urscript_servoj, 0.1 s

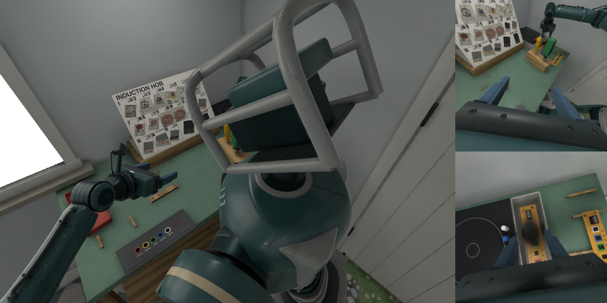R joints 111 89 -119 88 63 -93 113, 336 -656 868, -18 -46 -87, -93 37 0, 55. L joints 83 49 -74 125 105 -42 -14, 376 -7 1025, 7 -86 -50, -100 -9 0, 86. Torso joints 315. Base. Camera -21 281 1488, 37 -65 -67, -88 -48 -3
servoj([1.9332, 1.5470, -2.0689, 1.5412, 1.1050, -1.6298, 1.9642]) # right
rq_move(129) # right
servoj([1.4530, 0.8620, -1.2971, 2.1780, 1.8387, -0.7375, -0.2526]) # left
rq_move(55) # left
set_torso([0.315])
set_base([0.000, 0.000, 0.0000])

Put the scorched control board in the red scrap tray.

servoj([1.9147, 1.5474, -2.0763, 1.5367, 1.1049, -1.6060, 1.9752]) # right
set_base([0.000, 0.000, -0.0002])
